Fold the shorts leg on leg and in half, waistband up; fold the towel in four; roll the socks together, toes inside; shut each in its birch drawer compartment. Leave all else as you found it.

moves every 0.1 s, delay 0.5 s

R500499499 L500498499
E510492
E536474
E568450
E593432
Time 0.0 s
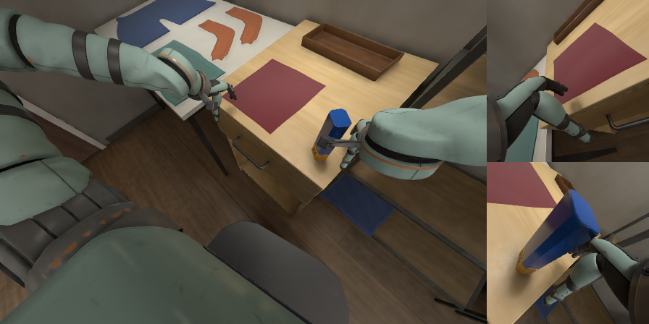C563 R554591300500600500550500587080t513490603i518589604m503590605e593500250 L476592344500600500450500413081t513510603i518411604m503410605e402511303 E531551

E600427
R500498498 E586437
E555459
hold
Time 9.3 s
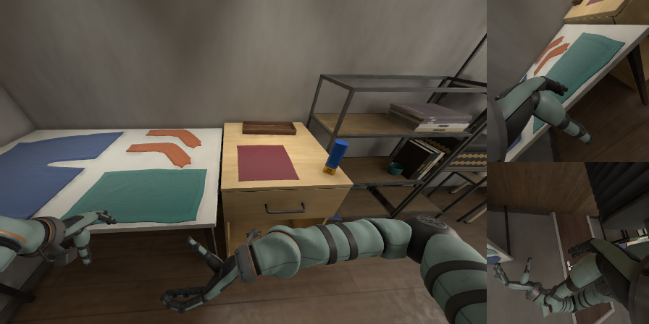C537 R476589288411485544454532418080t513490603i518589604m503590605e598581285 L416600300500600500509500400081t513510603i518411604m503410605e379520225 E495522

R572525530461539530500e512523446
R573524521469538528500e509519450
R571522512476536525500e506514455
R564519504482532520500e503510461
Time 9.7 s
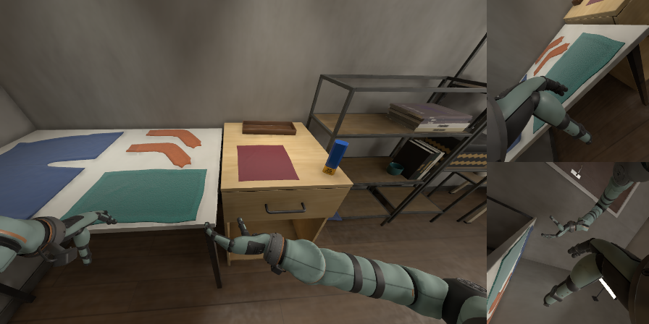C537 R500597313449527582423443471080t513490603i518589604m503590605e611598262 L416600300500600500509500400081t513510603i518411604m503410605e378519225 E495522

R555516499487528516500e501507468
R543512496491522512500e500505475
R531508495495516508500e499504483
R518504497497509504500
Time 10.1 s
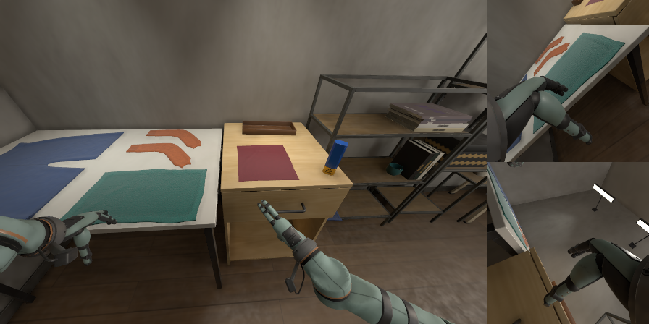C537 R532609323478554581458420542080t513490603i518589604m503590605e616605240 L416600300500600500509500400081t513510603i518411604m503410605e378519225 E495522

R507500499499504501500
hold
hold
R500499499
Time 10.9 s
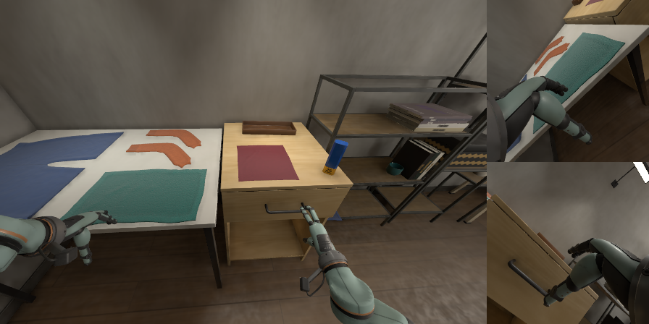C537 R554615322494564576494424564080t513490603i518589604m503590605e617607228 L416600300500600500509500400081t513510603i518411604m503410605e379519225 E495522

R499506509t500513500i500488500m500488500
R499506509t500512500i500489500m500488500
R498506509t500512500i500489500m500488500
R498507509t500502500i500499500m500498500
R499507509t500510499i500495499m500498499
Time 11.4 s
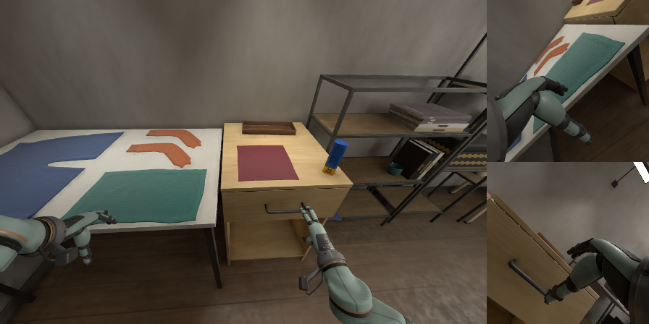C537 R553617324494564576494424564073t513496605i518581606m503582605e616608229 L416600300500600500509500400081t513510603i518411604m503410605e379519225 E495522

R499508510t500501500i500498500m500498500e496502510
R498508511500500501500t500504500i500495500m500495500e495502510
R499508511t500502500i500497500e494503509
R499508511t500507500i500496500m500499500
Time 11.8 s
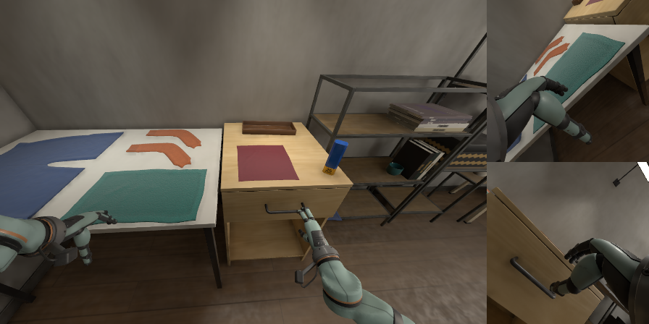C537 R553620328494564576494423564046t513510605i518568606m504568605e613609232 L416600300500600500509500400081t513510603i518411604m503410605e379519225 E495522

R499508512t501518497i500489498m500495499
R499509512t500502500i500498500m500499500
R499509511t500496500i500502500m500499500
R499509511
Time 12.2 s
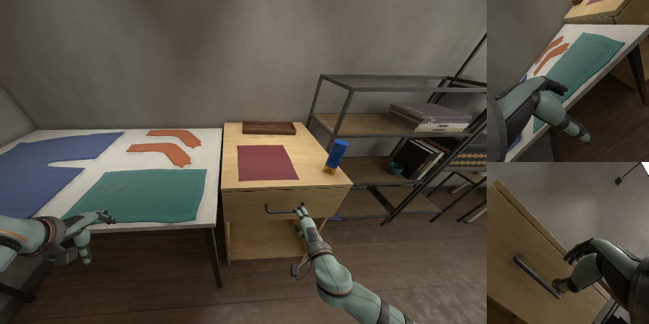C537 R552625333493564576495423564040t513513604i518565605m504566605e611611235 L416600300500600500509500400081t513510603i518411604m503410605e379519225 E495522

R499509511
R499508511
R500508511
R499508510e494500510
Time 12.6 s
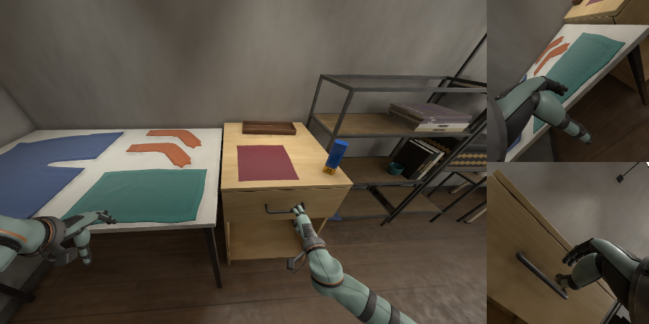C537 R551629339493564576495423564025t513523604i518559605m504563605e608612239 L416600300500600500509500400081t513510603i518411604m503410605e379519225 E495522

R499507510
R500507510
R500507509
R499506508
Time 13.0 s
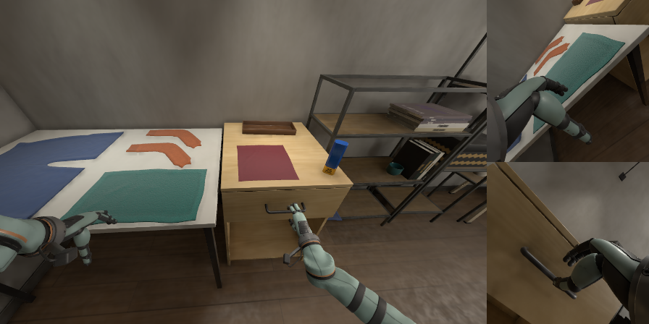C537 R551634344493564576495423564035t513516604i518563605m504563605e605614242 L416600300500600500509500400081t513510603i518411604m503410605e379519225 E495522

R499506508
R500506508
R500504506
hold
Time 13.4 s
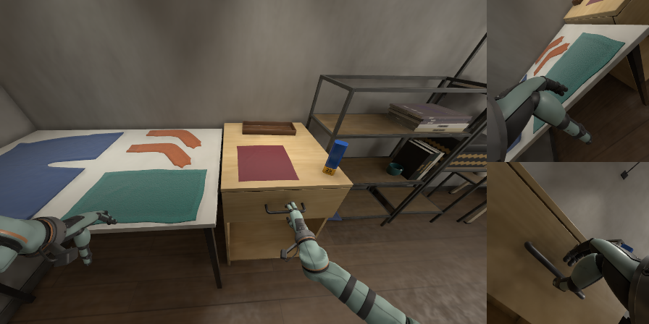C537 R550638349493564576495423564035t513516604i518563605m504563605e602614246 L416600300500600500509500400081t513510603i518411604m503410605e379519225 E495522

hold
hold
hold
hold
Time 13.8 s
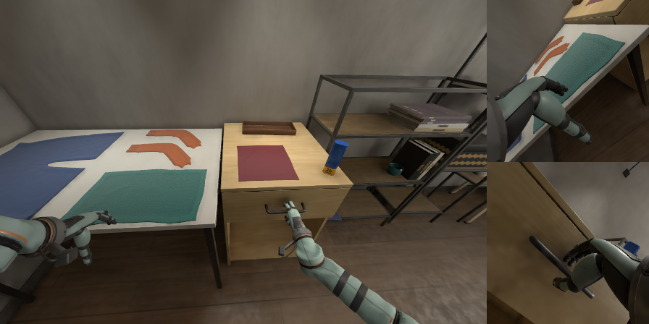C537 R550641353494564576495423564035t513516604i518563605m504563605e599615248 L416600300500600500509500400081t513510603i518411604m503410605e379519225 E495522

R501498499
R501497499
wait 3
Rt500504500i500496500m500495500
hold
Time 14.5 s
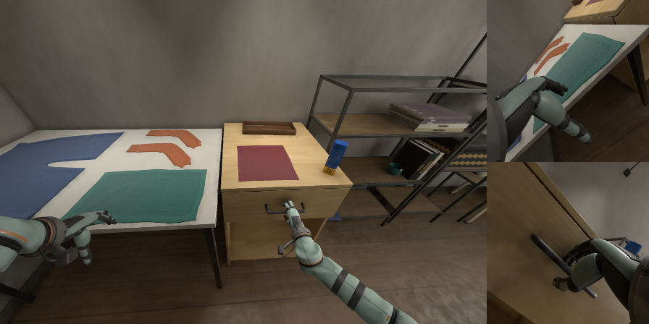C537 R550641353493564576495423564035t513516604i518563605m504563605e599615248 L416600300500600500509500400081t513510603i518411604m503410605e379519225 E495522

Rt500504500i500496500
Rt500504500i500496500m500495500
Ri500496500m500496500
Rt500503500i500496500m500496500
Rt500503500i500496500m500495500
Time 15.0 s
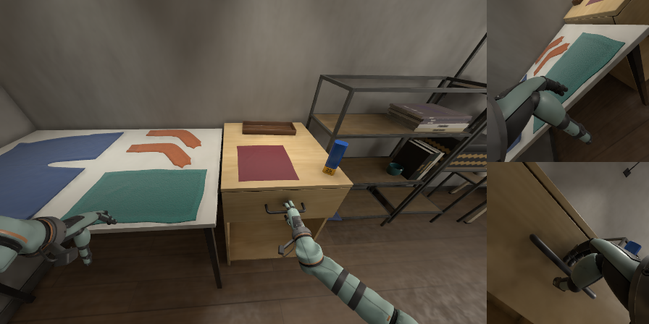C537 R550641353493564576495423564030t513518604i518560605m504560605e599615248 L416600300500600500509500400081t513510603i518411604m503410605e379519225 E495522

Rt500503500i500496500
Rt500503500i500496500m500495500
Rt500503500i500496500m500495500
Rt500504500i500496500m500495500
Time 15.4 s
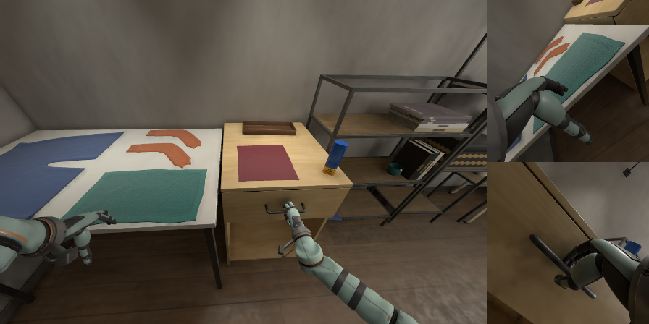C537 R550641353493564576495423564021t513522604i518556605m504555605e599615248 L416600300500600500509500400081t513510603i518411604m503410605e379519225 E495522

Ri500496500m500495500
Rt499504500i500495500m500495500
Rt499504500i500495500m500495500
Rt500504500i500495500m500496500
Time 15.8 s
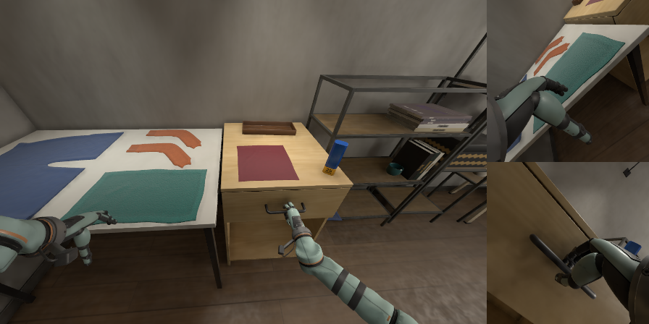C537 R550641353493564576495423564013t513525604i518551605m504550605e599615248 L416600300500600500509500400081t513510603i518411604m503410605e379519225 E495522

Rt500504500i500495500
Rt501506498i500496498m500499499
Rt502517493i499490494m500496497
Rt503527487i498483490m501492495
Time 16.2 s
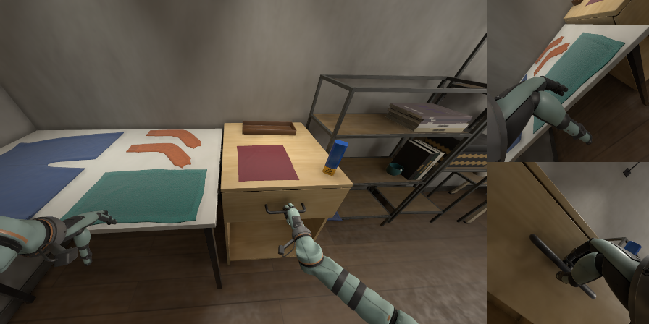C537 R550641353493564576495423564004t513529604i518546605m504544605e599615248 L416600300500600500509500400081t513510603i518411604m503410605e379519225 E495522

Rt503527486m501492495
Ri499484492m500493496
Ri498485492
hold
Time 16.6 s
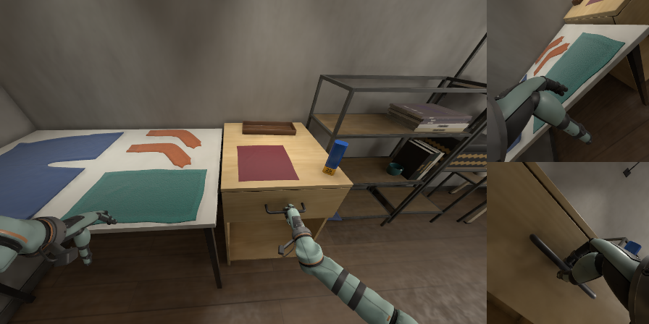C537 R550641353493564576495423564000t513531604i518543605m504542605e599615248 L416600300500600500509500400081t513510603i518411604m503410605e379519225 E495522

hold
hold
R501495495
R501495490
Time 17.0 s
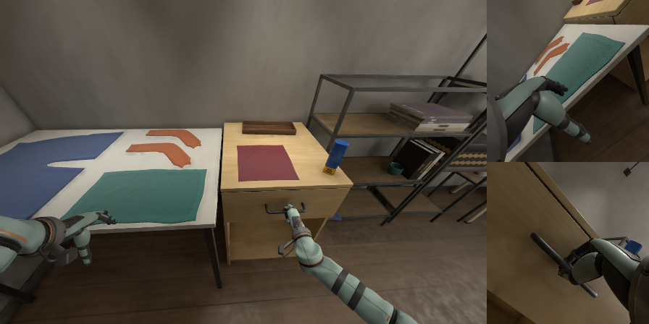C537 R550642353493564576495423564000t513534603i517541604m503539603e599615248 L416600300500600500509500400081t513510603i518411604m503410605e378519225 E495522

R501496485
R501495481
R502495478
R502495478
R502495479
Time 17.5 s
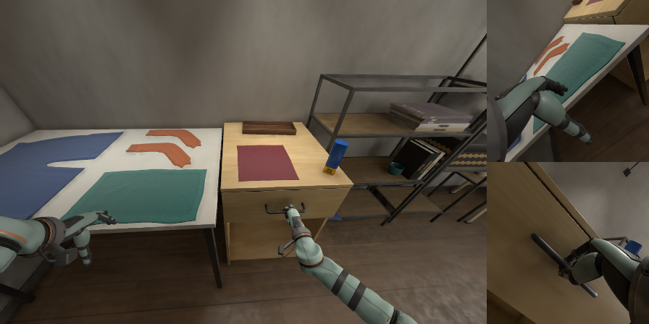C538 R550642352493564576495423564000t513535603i518543604m502540604e599615246 L416600300500600500509500400081t513510603i518411604m503410605e378519224 E495522

R501495479
R502495479
R502495478
R502495478
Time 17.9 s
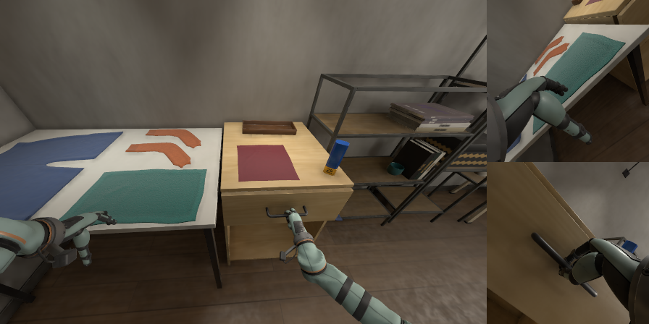C538 R550642347493564576495424564000t513535603i518543604m502540604e601616241 L417600299500600500509500400081t513510603i518411604m503410605e378520223 E495522

R502495478
R502495477
R502495477
R502495476
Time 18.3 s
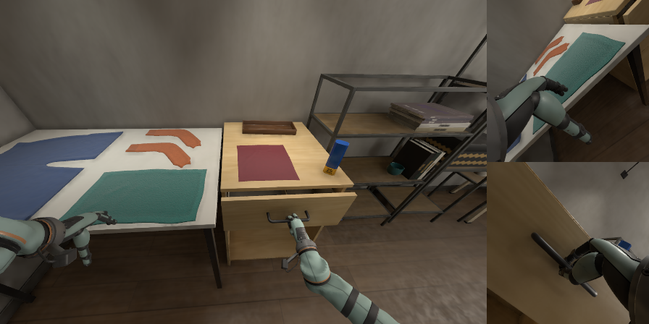C538 R551642340493564576495424564000t513535603i518543604m502540604e603616236 L417600300500600500509500400081t513510603i518411604m503410605e378519223 E495522

R502495476
R502495476
R502495476
R502495475
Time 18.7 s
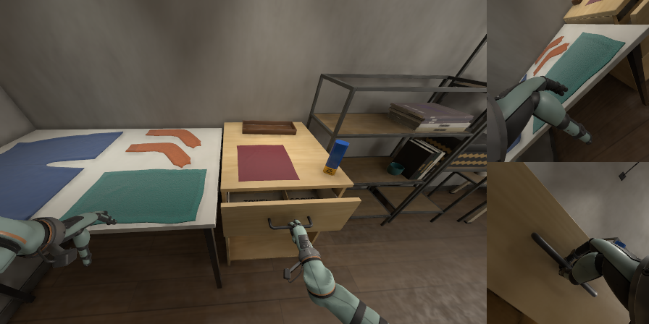C538 R551642334493564576495424564000t513535603i518543604m502540604e604616231 L416600300500600500509500400081t513510603i518411604m503410605e378519224 E495522

R503495474
R503495474
R502495475
R502495475
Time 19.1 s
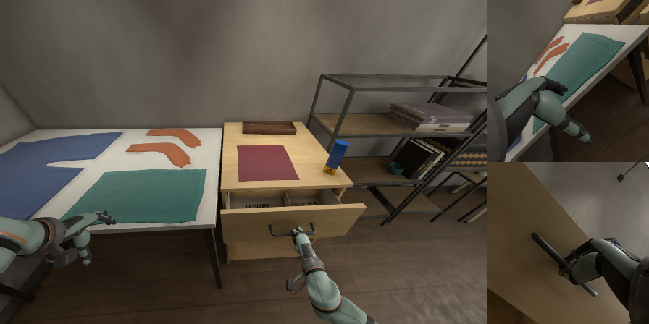C538 R552642327493564576495424564000t513535603i518543604m502540604e606616224 L416600300500600500509500400081t513510603i518411604m503410605e378519224 E495522

R503495475
R503495475
R502495475
R503496475
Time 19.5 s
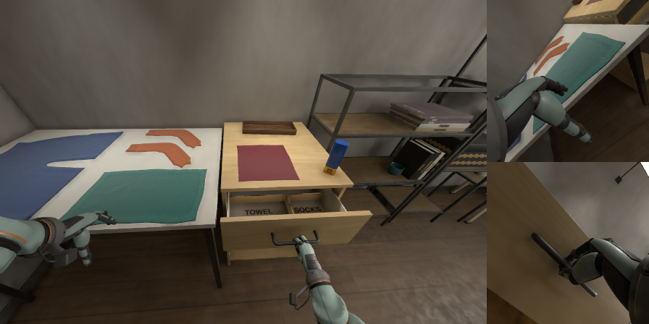C537 R553642319493564576495424564000t513535603i518543604m502540604e607615217 L417600300500600500509500400081t513510603i518411604m503410605e378519224 E495522

R503495475
R502495476
R503495476
R503495476
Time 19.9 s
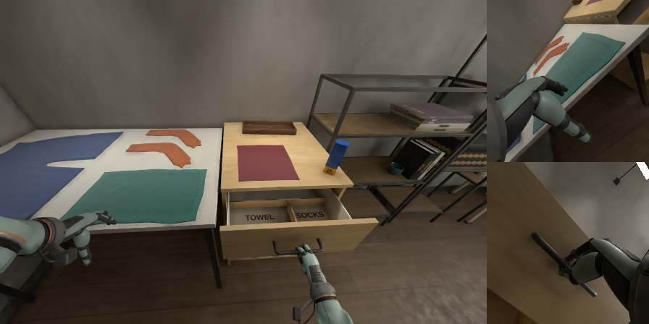C537 R553642311493564576495424564000t513535603i518543604m502540604e608614211 L416600300500600500509500400081t513510603i518411604m503410605e378519224 E495522

R502495477
R502496477
R503496478
R503495478
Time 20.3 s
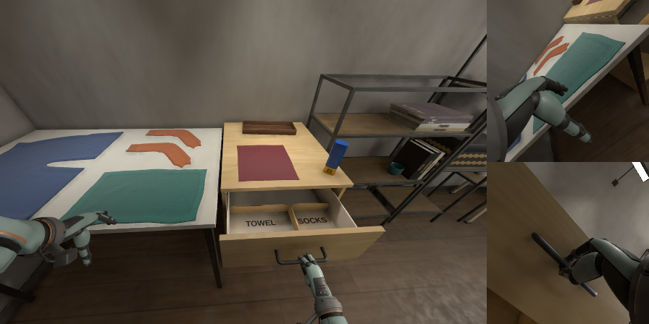C537 R554642304493564576495424564000t513535603i518543604m502540604e609612205 L416600300500600500509500400081t513510603i518411604m503410605e378519224 E495522

R503496478
R503496479
R502495479
R502495479
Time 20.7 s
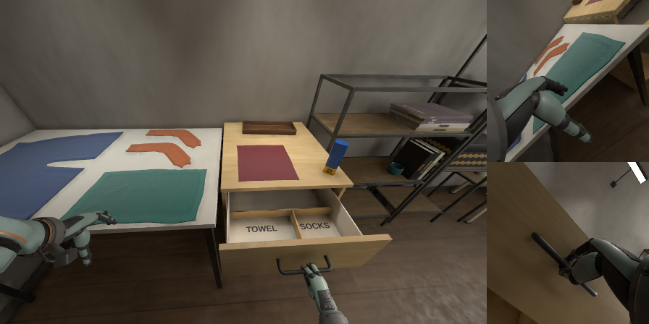C537 R554642297493564576495423564000t513535603i518543604m502540604e610610199 L416600300500600500509500400081t513510603i518411604m503410605e378519224 E495522

R503496479
R503496480
R503496480
R502496483
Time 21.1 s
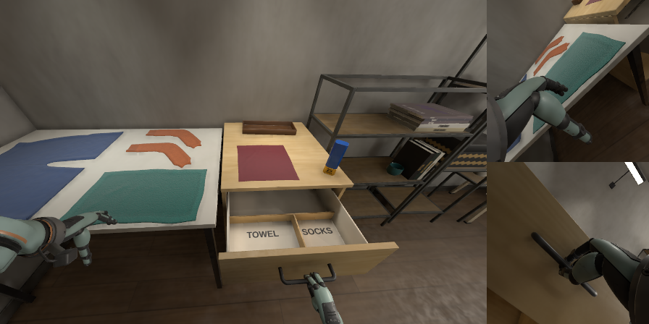C537 R555642291493564576495423564000t513535603i518543604m502540604e611607195 L416600300500600500509500400081t513510603i518411604m503410605e379519224 E495522

R502496487
hold
hold
hold
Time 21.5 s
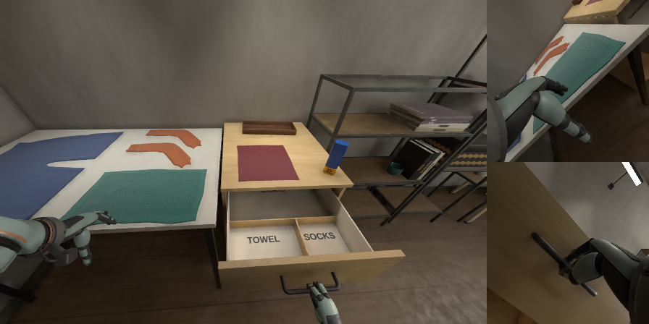C537 R555642286493564576495423564000t513535602i518543604m502540604e612605191 L417600300500600500509500400081t513510603i518411604m503410605e379519224 E495522

hold
B499501500
B498501500
B497500500
B496500500
B494500500
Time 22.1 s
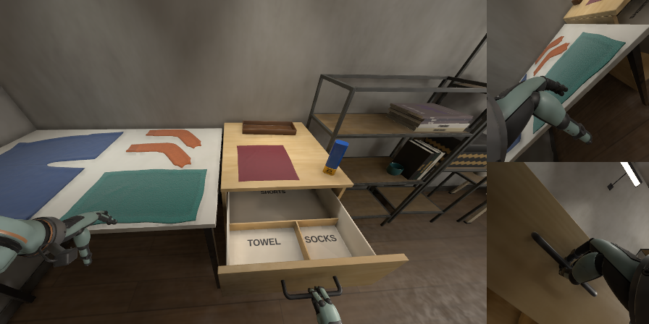C537 R555642285493564576495423564000t513536602i518543604m502540604e612604190 L416600300500600500509500400081t513510603i518411604m503410605e379519225 E495522

B493500500
B493500500
B492500500
B491500500
